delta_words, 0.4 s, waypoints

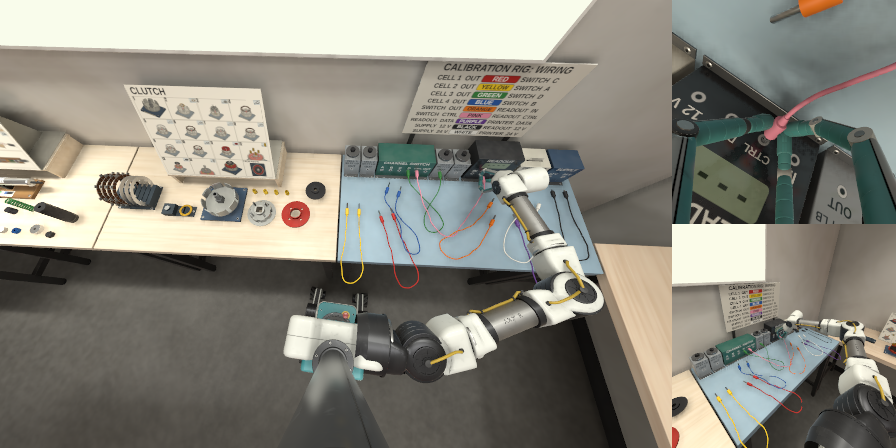R 654 877 546, 10 84 53, -99 11 2, 6, tips 0 -18 198, 3 4 198, -5 3 198. Base. Camera 925, -1 93 36, 100 1 0

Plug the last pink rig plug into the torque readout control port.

R right 1 away 15 tipaway 0 open 47t500533486i461475474m541476473 B500500500
